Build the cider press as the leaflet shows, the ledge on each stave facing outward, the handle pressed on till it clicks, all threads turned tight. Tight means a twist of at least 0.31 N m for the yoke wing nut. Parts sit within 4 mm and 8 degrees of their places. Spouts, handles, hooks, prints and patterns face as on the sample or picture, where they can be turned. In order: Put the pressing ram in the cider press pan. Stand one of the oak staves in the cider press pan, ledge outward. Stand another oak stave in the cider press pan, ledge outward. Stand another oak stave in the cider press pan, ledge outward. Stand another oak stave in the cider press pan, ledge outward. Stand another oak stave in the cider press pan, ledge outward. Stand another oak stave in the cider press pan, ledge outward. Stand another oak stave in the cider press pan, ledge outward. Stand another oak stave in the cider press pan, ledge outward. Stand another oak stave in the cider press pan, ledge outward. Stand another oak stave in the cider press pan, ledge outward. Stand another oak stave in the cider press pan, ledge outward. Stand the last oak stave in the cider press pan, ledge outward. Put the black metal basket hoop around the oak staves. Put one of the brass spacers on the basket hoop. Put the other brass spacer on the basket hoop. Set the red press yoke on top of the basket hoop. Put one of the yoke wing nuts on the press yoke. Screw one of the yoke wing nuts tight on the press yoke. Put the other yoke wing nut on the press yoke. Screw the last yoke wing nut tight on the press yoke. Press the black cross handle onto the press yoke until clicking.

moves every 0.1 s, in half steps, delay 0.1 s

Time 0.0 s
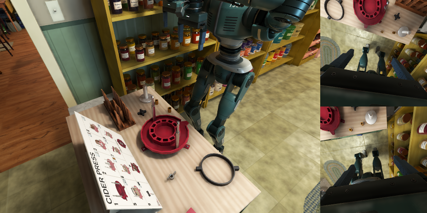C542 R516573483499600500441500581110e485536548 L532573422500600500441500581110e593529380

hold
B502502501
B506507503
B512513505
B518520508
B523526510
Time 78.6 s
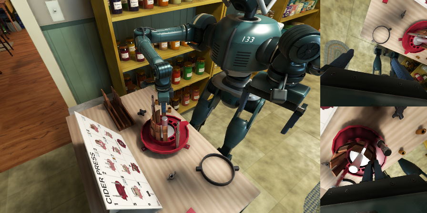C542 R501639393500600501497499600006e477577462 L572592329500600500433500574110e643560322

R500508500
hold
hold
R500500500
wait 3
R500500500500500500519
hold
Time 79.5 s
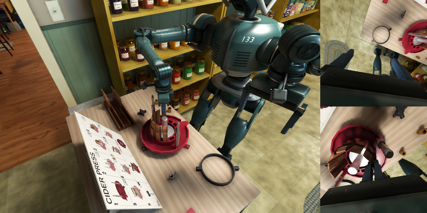C542 R501641393500600501497499600006e477577462 L572592329500600500433500574110e643560322

hold
hold
hold
hold
R500494500
R500478500
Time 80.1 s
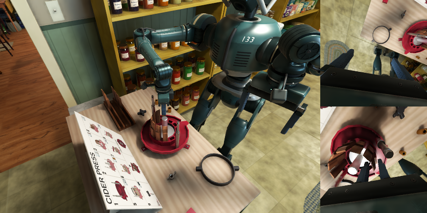C542 R501641393500600501497499600025e477577462 L572592329500600500433500574110e643560322

R498454499
R497422501
R494404503500502500500
R479406513500510500500
R457424527500518500500
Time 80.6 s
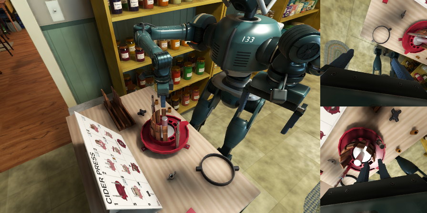C542 R501626393500600501497499600025e477571463 L572592329500600500433500574110e643560322

R433458542500528500500
R414488555500536500500
R402512564500542500500
R395526567500546500500e497512579
R394532569500546500500e501512572
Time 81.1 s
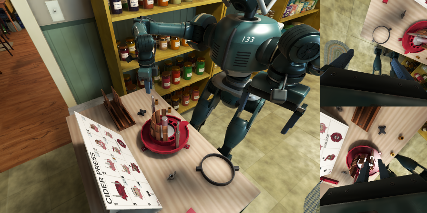C542 R483616405500600500524500597025e476568479 L572592329500600500433500574110e643560322

R394530569499546502500
R394530569499546502500
R394532569502546501500
R395534567502544501500
R400540563501542503500
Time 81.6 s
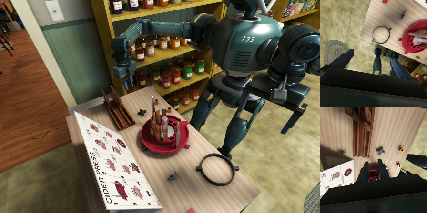C542 R455624423500600500562500578025e476572495 L572592329500600500433500574110e643560322

R417550554499536502500
R440556542499526502500
R468552521500514500500
R488540505
R498520499
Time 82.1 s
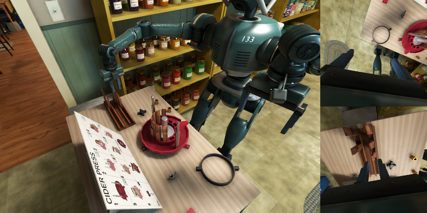C542 R436637436500600500582500558025e477577498 L572592329500600500433500574110e643560322

R501506498
hold
hold
hold
R502516501
R503534499500498500500e500502500
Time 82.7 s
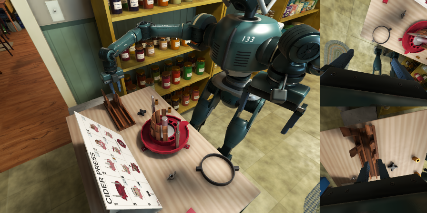C542 R436640436500600500582500558025e477578498 L572592329500600500433500574110e643560322

R503544499
R501536498
R500522500
hold
R500502500
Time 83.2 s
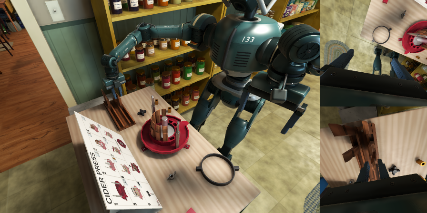C542 R436648435500600500581500558025e477580497 L572592329500600500433500574110e643560322

hold
R500500500500500500475
hold
hold
hold
hold
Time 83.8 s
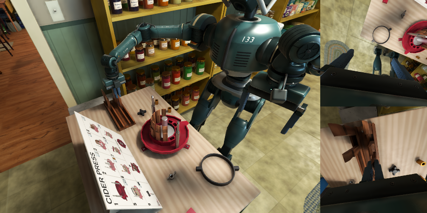C542 R436648435500600500581500558007e477580497 L572592329500600500433500574110e643560322

hold
R500496500
R500480500
R503460499
R513434493500498500500
R526412482500494500500
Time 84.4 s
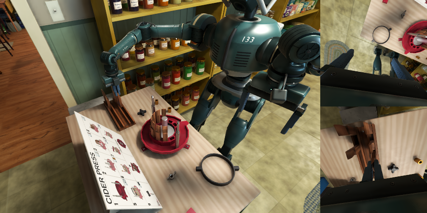C542 R437643435500600500581500558007e477579497 L572592329500600500433500574110e643560322

R546404471500492500500
R563406462500488500500
R574412454500486500500
R581420449501486498500
R587426448501486498500
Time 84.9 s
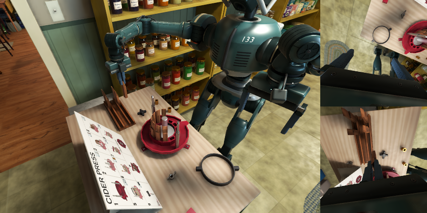C542 R452619426499600499575501566007e477571497 L572592329500600500433500574110e643560322

R588430446500484500500e498464462
R588434446500484500500e499462456
R591434444501484498500e501462445
R594436443501484498500e504464440
R592440442500484500500e508462438
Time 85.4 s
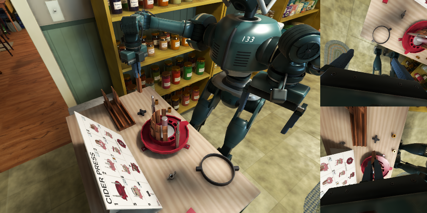C542 R475601412499600500565500576006e477562486 L572592329500600500433500574110e643560322

R595448441500482500500
R597462442501482498500
R593490445499484497500
R583520450498486499500
R563560462500488500500
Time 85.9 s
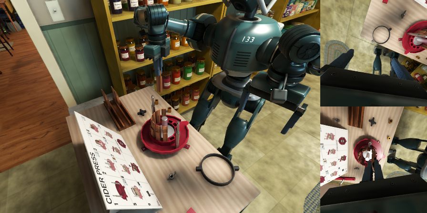C542 R502593396499600500552500586006e480555465 L572592329500600500433500574110e643560322

R548590472500490500500
R529610482e494540483
R517618491
R505612498498498499500
R502598501
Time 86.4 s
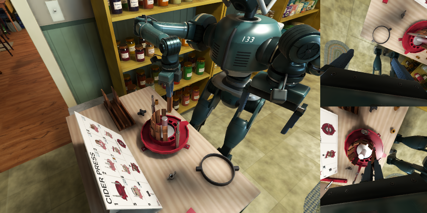C542 R509618391499600500548500588006e479563459 L572592329500600500433500574110e643560322

R499572502
R500546500
R500522500
R500508500
hold
